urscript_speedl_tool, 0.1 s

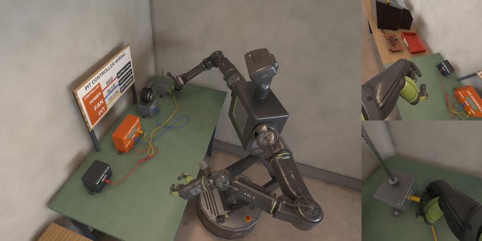R -69 1113 1447, -52 85 4, 35 18 92, 8, tips 17 31 106, 18 64 108, 6 44 74, -10 40 66, -22 40 59. L -17 882 519, -57 48 66, 63 -25 73, 12, tips 17 -28 106, 17 -66 108, 6 -44 74, -10 -40 66, -22 -39 59. Base. Camera 1963, 1 70 71, 100 -1 0

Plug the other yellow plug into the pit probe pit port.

speedl(in_tool([-0.005, -0.021, -0.106, 0.00, 0.00, 0.00]), a=5) # right
rq_move(196) # right
set_thumb([0.000, 0.000, 0.000]) # right
set_index([0.000, 0.000, 0.000]) # right
set_middle([0.000, 0.000, 0.000]) # right
set_ring([0.000, 0.000, 0.000]) # right
set_little([0.008, -0.016, 0.010]) # right
speedl(in_tool([0.000, 0.000, 0.000, 0.00, 0.00, 0.00]), a=5) # left
rq_move(222) # left
set_thumb([0.000, 0.000, 0.000]) # left
set_index([0.000, 0.000, 0.000]) # left
set_middle([0.000, 0.000, 0.000]) # left
set_ring([0.000, 0.000, 0.000]) # left
set_little([0.000, 0.000, 0.000]) # left
set_base([0.000, 0.000, 0.00])
